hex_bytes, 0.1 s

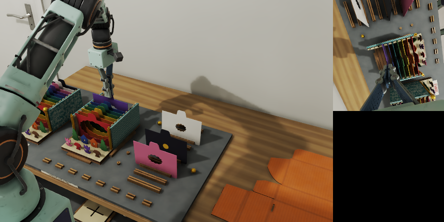R -216 642 1068, 1 100 0, -47 0 -88, 1. Base. Camera 1620, 0 56 83, 100 0 0

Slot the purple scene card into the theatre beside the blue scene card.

7FF80185F800800800FFF800800800
